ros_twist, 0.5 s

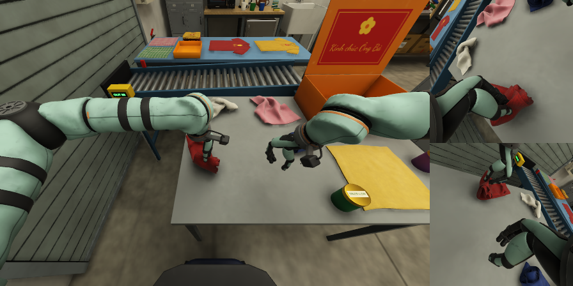R 437 -185 110, -22 -14 -97, 79 55 -26, 26, tips 12 20 104, 17 59 105, 3 59 105. L 484 27 74, -36 8 -93, -90 23 37, 1, tips 13 -27 105, 18 -40 105, 4 -42 105. Base. Head 0 36. Camera 212 -1 474, 64 0 -77, 0 -100 0

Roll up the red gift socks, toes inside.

right_twist: {linear: {x: 0.000, y: -0.001, z: 0.000}, angular: {x: 0.00, y: 0.00, z: 0.00}}
right_gripper: {position: 0.026}
right_thumb: {thumb_x: 0.000, thumb_y: 0.000, thumb_z: 0.000}
right_index: {index_x: 0.000, index_y: 0.000, index_z: 0.000}
right_middle: {middle_x: 0.000, middle_y: 0.000, middle_z: 0.000}
left_twist: {linear: {x: 0.020, y: -0.004, z: 0.016}, angular: {x: 0.08, y: 0.36, z: 0.23}}
left_gripper: {position: 0.000}
left_thumb: {thumb_x: 0.000, thumb_y: 0.000, thumb_z: 0.000}
left_index: {index_x: 0.000, index_y: 0.000, index_z: 0.000}
left_middle: {middle_x: 0.000, middle_y: 0.000, middle_z: 0.000}
cmd_vel: {linear: {x: 0.000, y: 0.000}, angular: {z: 0.000}}
head: {pan: 0.00, tilt: 0.00}
